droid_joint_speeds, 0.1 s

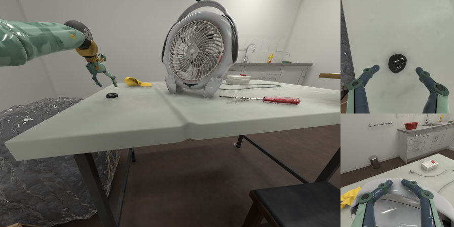R joints 106 10 -24 40 1 -70 116, 681 -245 1112, 86 -34 -38, -38 -92 -3, 13, tips 0 -12 96, 0 11 96. L joints 81 18 -44 49 -131 78 -89, 637 150 804, 43 -14 -89, -30 -95 1, 56, tips 0 34 96, 0 -33 97. Torso joints 214. Head -10 23. Camera 131 -16 878, 90 -17 -39, -18 -98 0

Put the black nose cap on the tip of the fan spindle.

[0.00, 0.00, 0.00, 0.00, 0.00, 0.00, 0.00, 0.85, 0.000, 0.000, 0.000, 0.000, 0.000, 0.000, 0.05, -0.07, 0.07, -0.41, 0.33, -0.23, -0.89, 0.31, 0.000, 0.000, 0.000, 0.000, 0.000, 0.000, 0.000, 0.00, 0.00]
